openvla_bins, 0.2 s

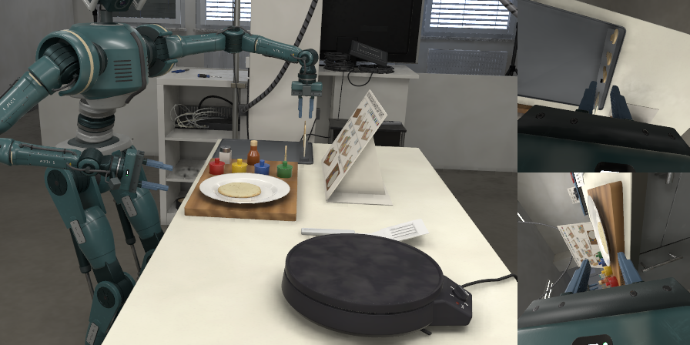R -260 15 1610, 96 21 21, -26 93 27, 50. L 173 -215 2128, -3 95 30, 100 5 -6, 26. Base. Camera 1432, 3 -95 -30

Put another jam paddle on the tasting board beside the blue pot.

128 128 128 128 128 128 116 129 131 132 128 128 128 61 128 128 128
